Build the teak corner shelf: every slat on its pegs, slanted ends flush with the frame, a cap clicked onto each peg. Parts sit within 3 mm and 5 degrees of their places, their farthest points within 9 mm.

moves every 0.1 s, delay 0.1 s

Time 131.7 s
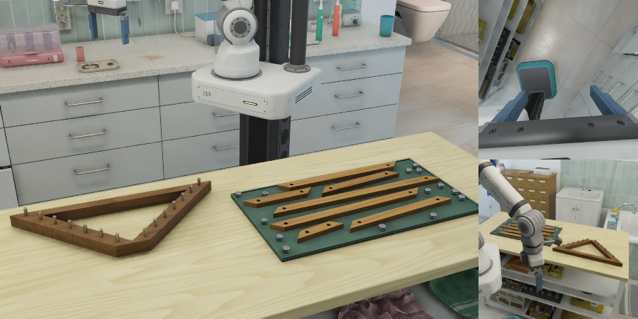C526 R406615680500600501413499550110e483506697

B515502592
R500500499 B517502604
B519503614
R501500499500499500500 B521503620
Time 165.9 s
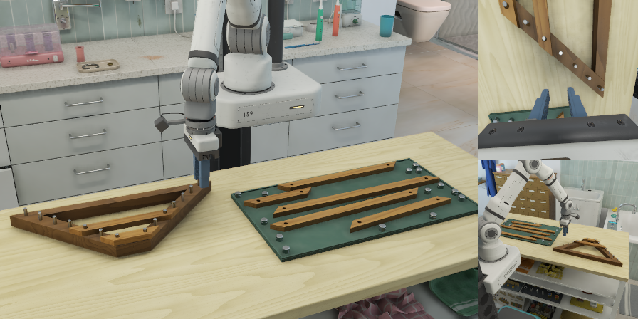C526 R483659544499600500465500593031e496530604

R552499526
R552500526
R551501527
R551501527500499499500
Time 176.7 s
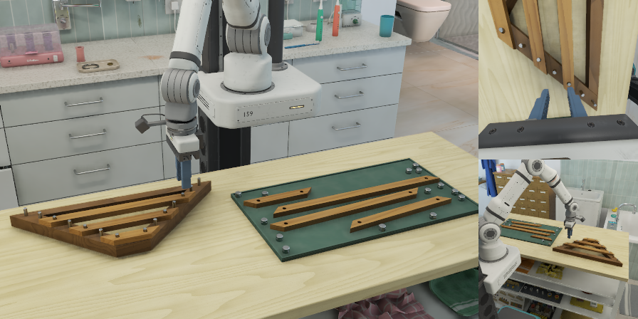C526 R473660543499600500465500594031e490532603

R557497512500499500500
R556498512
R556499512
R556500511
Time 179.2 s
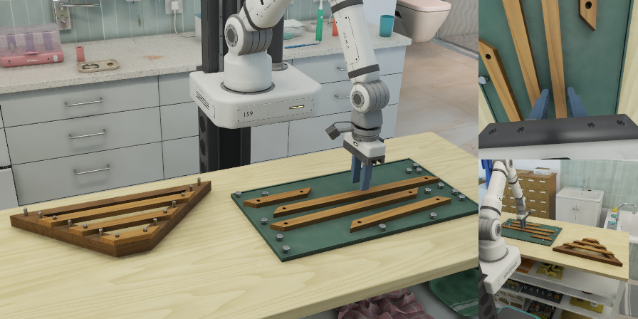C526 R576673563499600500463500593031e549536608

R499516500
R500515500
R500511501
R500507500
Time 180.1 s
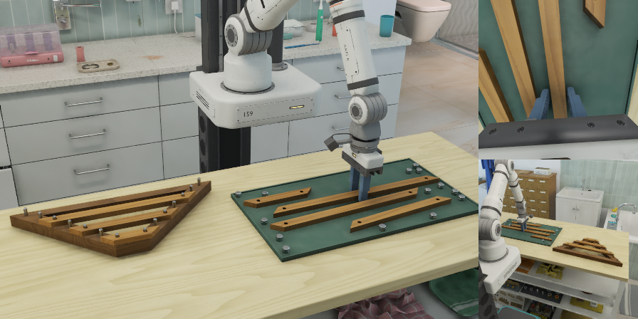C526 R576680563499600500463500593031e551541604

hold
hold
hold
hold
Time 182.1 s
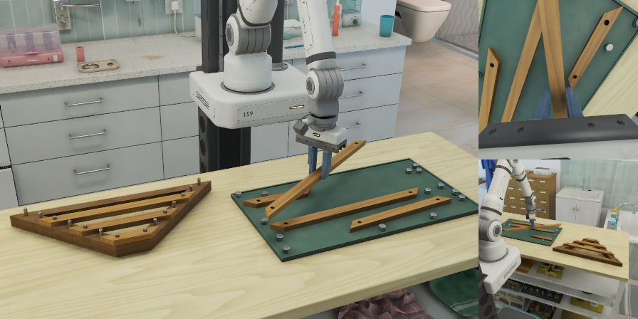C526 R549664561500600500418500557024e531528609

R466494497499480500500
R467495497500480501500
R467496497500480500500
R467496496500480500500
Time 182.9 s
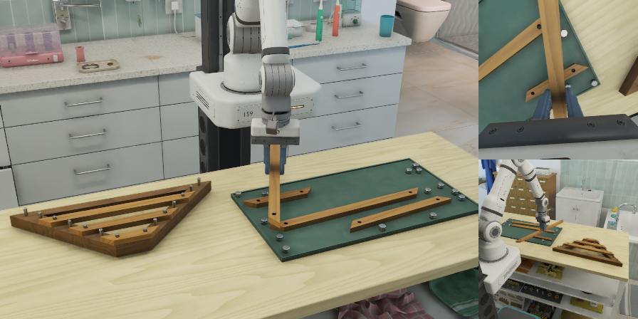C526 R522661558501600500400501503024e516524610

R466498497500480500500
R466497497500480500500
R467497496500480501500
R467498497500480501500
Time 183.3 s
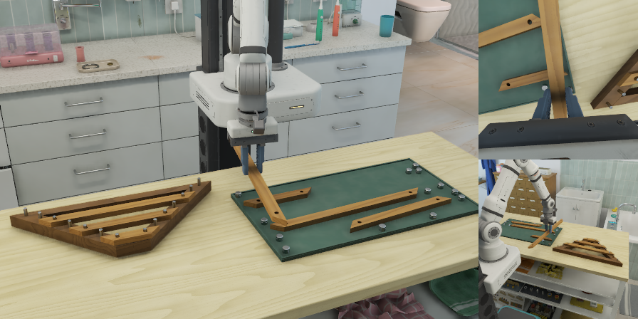C526 R508660557501600500403501475024e508524610

R466499497500480500500
R466499497500480500500
R466499497499479500500
R467499497499479501500
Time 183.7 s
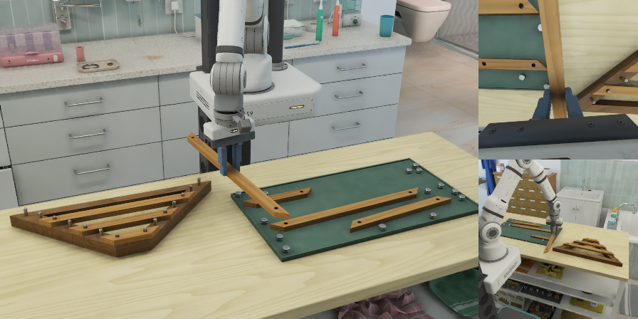C526 R495660556501600501414501449024e501525609

R467499497500480501500
R467499496500480500500
R466499496500480500500
R466500497500480500500
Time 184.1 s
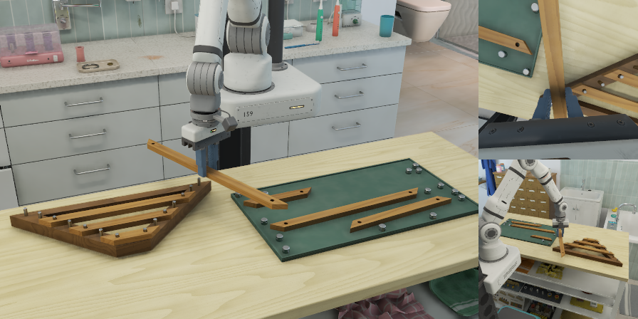C526 R482660554501600500432501427024e494526609

R467500497500480501500
R467500497500479501500
R467500497500479501500
R466501497500480500500
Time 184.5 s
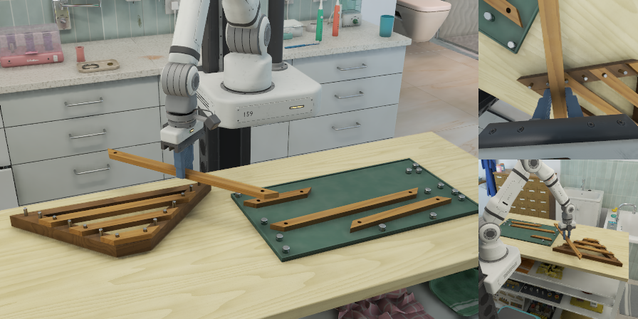C526 R468660553500600501455501410024e487528608

R466501496500480500500
R466501496499480500500
R467502497499480500500
R467502497500480501500
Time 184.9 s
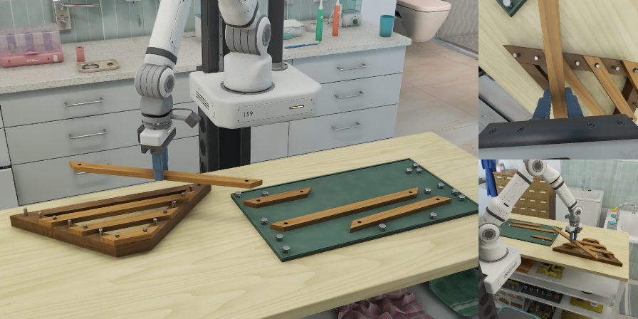C526 R455660552500600501482501402024e480531607

R467503497500480501500
R467504497500480501500
R467505497500480500500
R469506497500481500500
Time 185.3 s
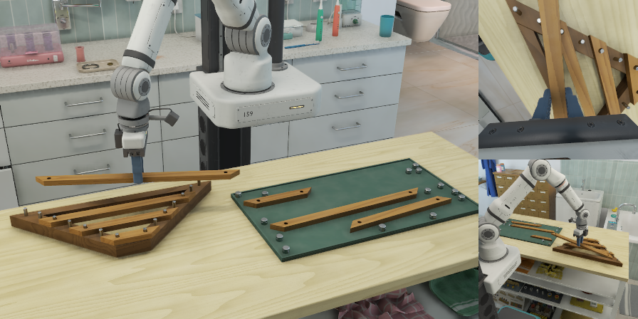C526 R442662550500600501510501401024e473535607

R473507497500483500500
R480510498499488501500
R487511499499493501500
R495508499
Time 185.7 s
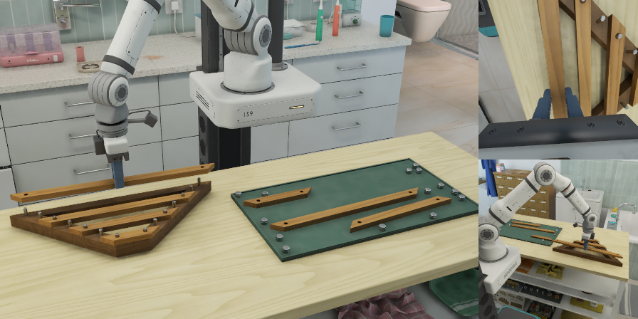C526 R431665549500600501533501406024e467540605

R499502499500499500500
hold
hold
hold
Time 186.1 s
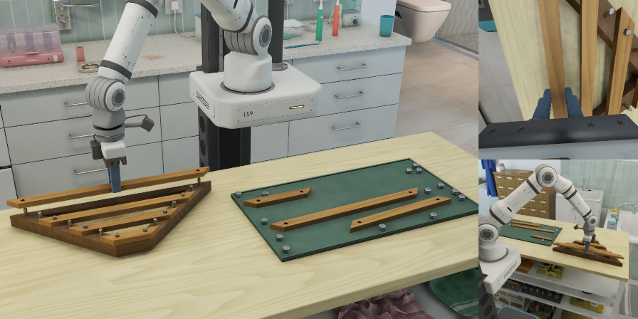C526 R429667549499600500536500407024e466542604

R501502501
R501504502500501500500
R501506502
R500505500
hold
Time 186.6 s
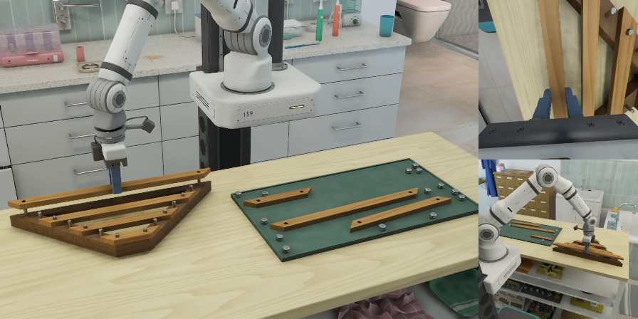C526 R429669550499600500535501406024e466543604

R499501499
R500500500
hold
R501500501
R500500501
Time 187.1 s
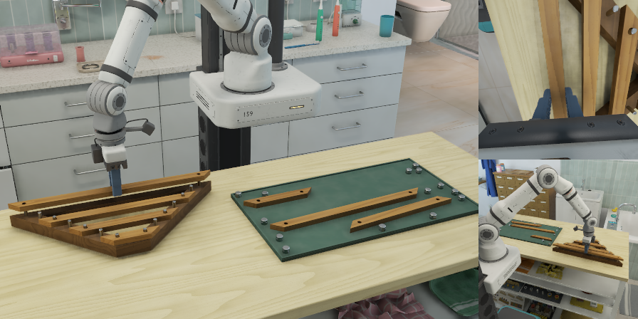C526 R429670549499600500535500406024e465543604

hold
R499501500
R499503500
R500506500
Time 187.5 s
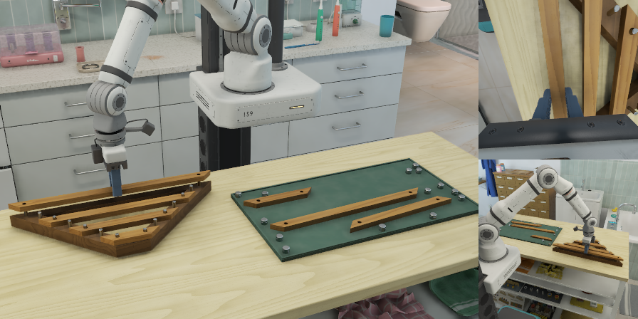C526 R429670550499600500535500406024e465543604

R500509500
R501510500
R500508500
R500504500
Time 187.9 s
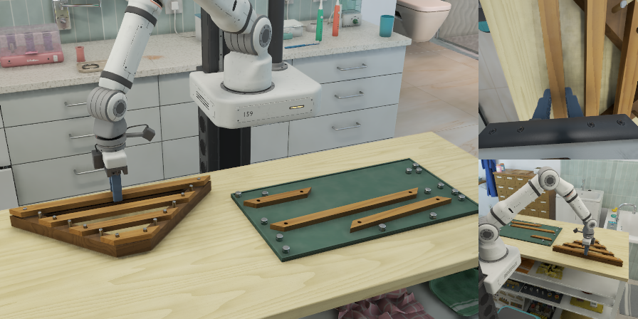C526 R429674550500600500535501406024e464545602

hold
hold
R500501500500500500510
R500501500500500500508
hold
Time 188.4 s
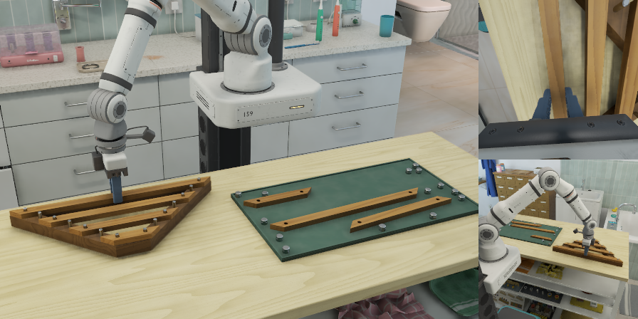C526 R429674550500600500535501406024e464546602

hold
R500498500
R501490500
R505481500
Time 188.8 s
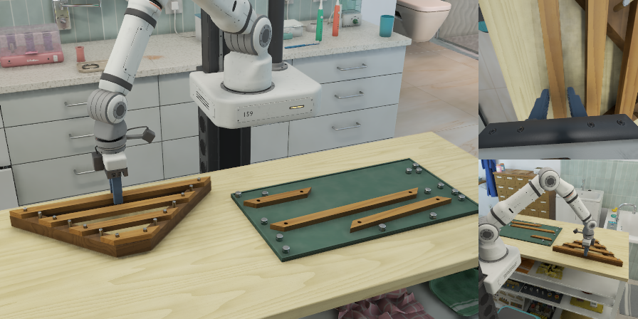C526 R429674550500600500535501406032e464546602

R519475500
R534475500
R548479499
R556484499500499500500
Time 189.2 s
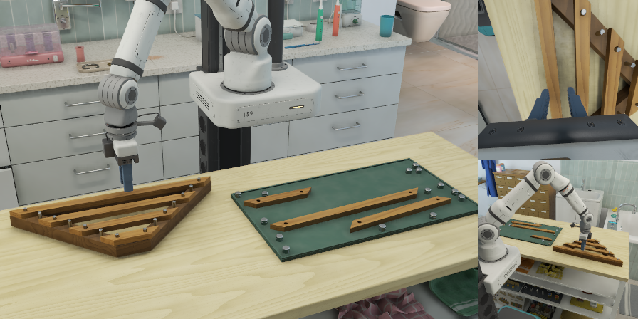C526 R438665549499600500535500406032e470539605

R559488499
R560491499
R560493499
R560495499501499499500
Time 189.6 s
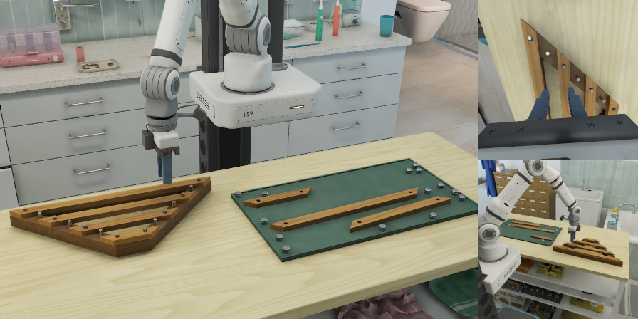C526 R462660549499600500536500407032e483532606

R560496499
R560497499500499500500
R560498499500499500500
R560499499
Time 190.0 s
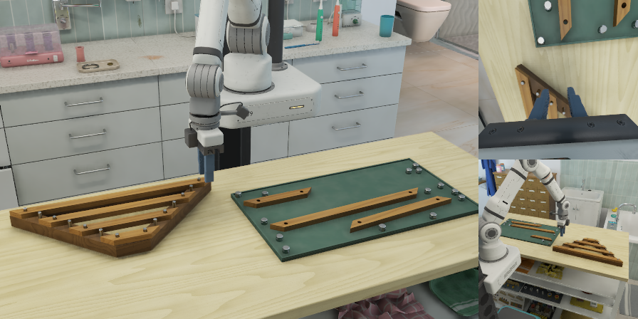C526 R486659548499600500537501407032e496528606

R560500499500499499500
R560500498
R560501499500499499500
R560503499
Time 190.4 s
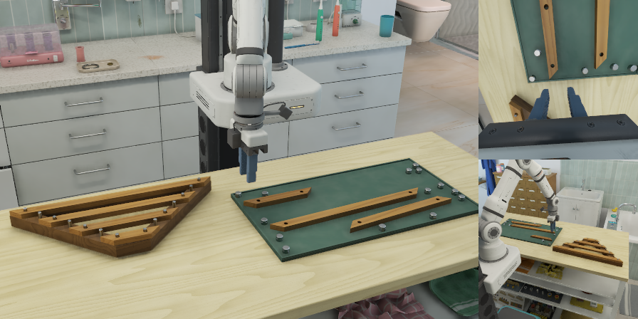C526 R510659547499600500538501407032e508527606

R560504499500499500500
R560505498
R560506499500499499500
R559508499500499499500
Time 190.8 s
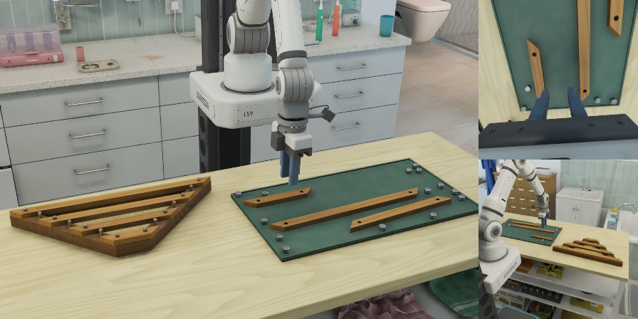C526 R534661547498600500539501408032e521529605

R559510499
R558513499
R553516498500499499500
R544518499
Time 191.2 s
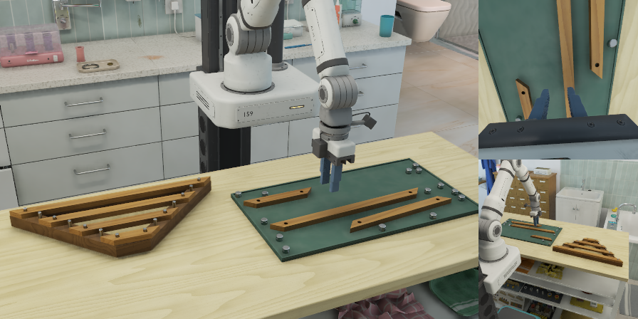C526 R557665546499600500540501408032e534534603

R530519499
R517517500
R506511500
hold
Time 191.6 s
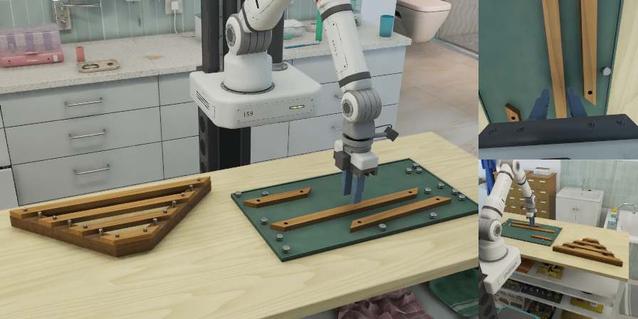C526 R568672546499600500540501409032e542541600

R500500500
hold
hold
R500505500
R500510500
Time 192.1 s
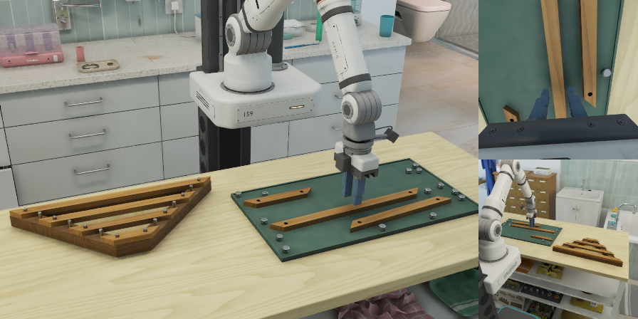C526 R569673546500600500540500409032e543542599

R500513500
R500512500
R500509500
R500506500
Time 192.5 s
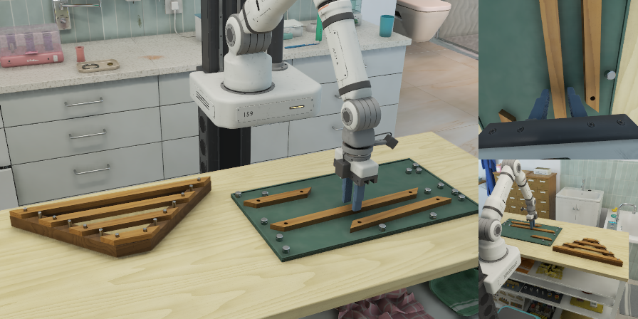C526 R569677546500600500540500409032e544544597

R500503500
hold
hold
hold
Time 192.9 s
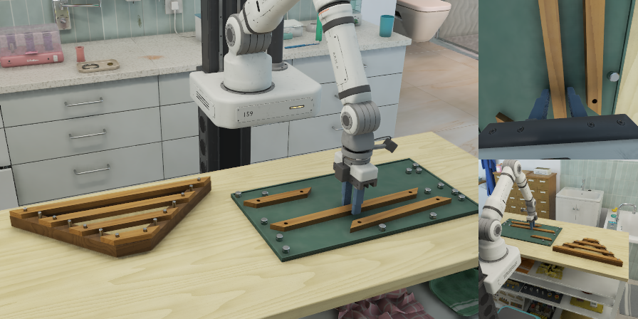C526 R569679546500600500541500409032e544545597

R500499500500500500469
hold
hold
hold
hold
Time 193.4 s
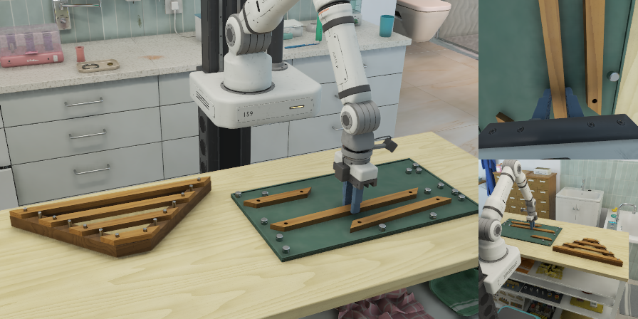C526 R569679546500600500540500409024e544545597

hold
R498491500
R495482500
R481475500
R466475500
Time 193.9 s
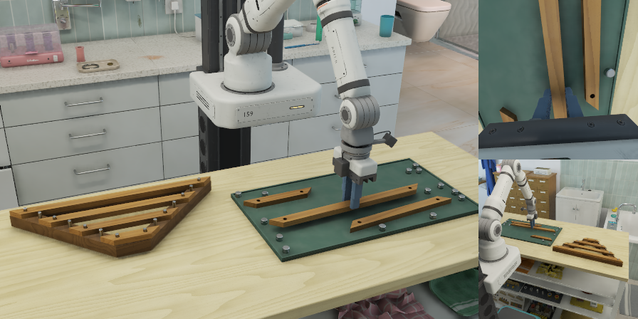C526 R567675546500600500541500409023e543543598

R452479499
R446483498
R443487499500501501500
R443489498
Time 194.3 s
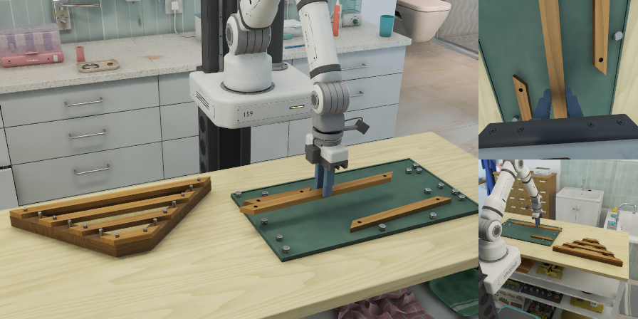C526 R548667545500600500540500409023e532535601

R442492499
R442493498500501500500
R442494499
R442494498
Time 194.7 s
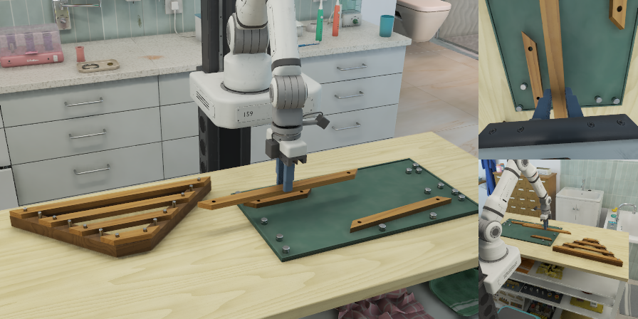C526 R525663545500600500539500408023e519531602

R442495499
R442496498500501501500
R442497498
R442498498
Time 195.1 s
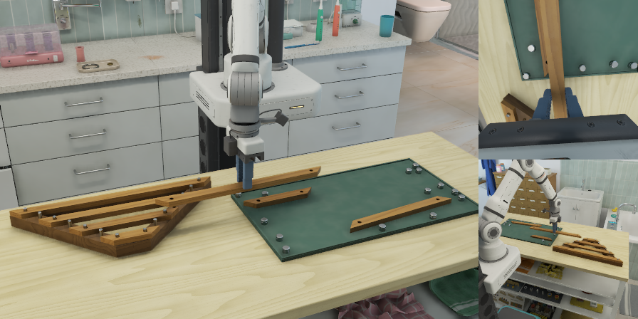C526 R502662544500600500538500408023e507530603

R442498499
R442498499500501500500
R442499498
R442500498
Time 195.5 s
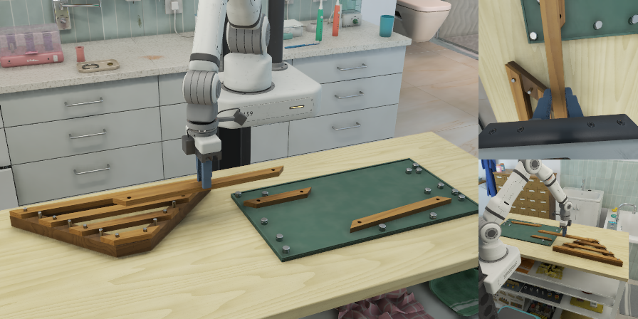C526 R479661544500600501538501407023e495531603

R442500498
R442500499500501501500
R441501498
R442503498
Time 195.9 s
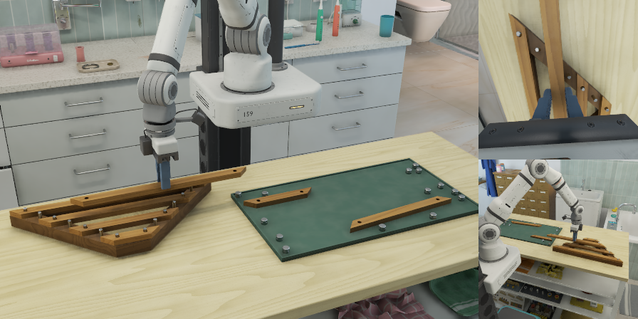C526 R456661543500600501537501407023e482535603

R446504498500501500500
R454505499
R467507499
R480509499
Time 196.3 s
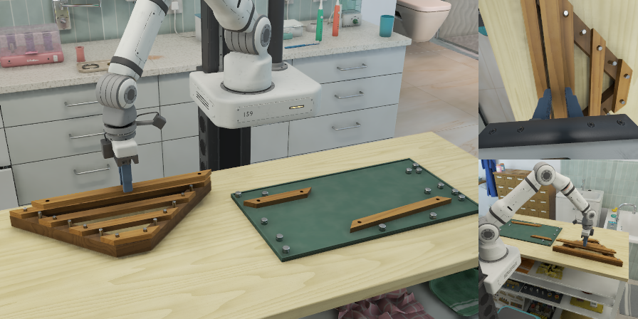C526 R435663543500600501536501407023e471541602

R491507500
hold
hold
hold
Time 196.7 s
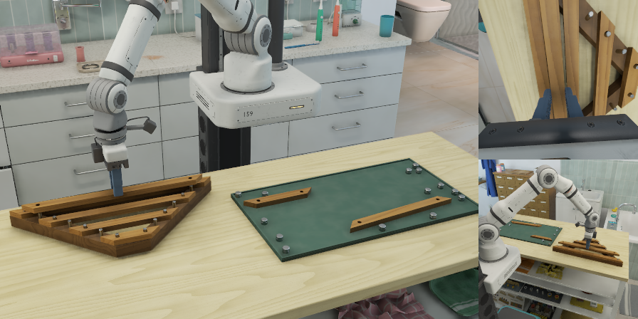C526 R432666543500600501536501407023e468544602

R501500500
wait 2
R500502500
R500504500500501500500
R501505500
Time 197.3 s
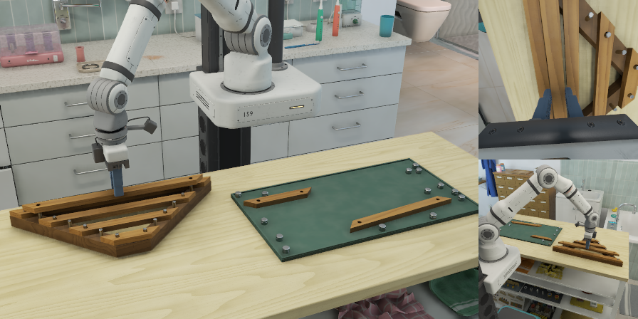C526 R432666543500600501536501407023e468544601

R501504500
R500503500
hold
R500502500
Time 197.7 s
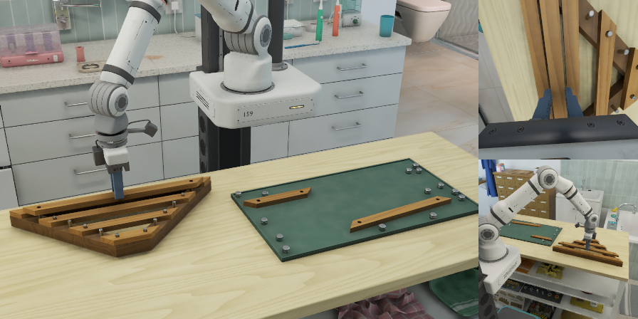C526 R432668543500600501535501406023e467545601

R501500500
R501500501
hold
R500501501
R499501501
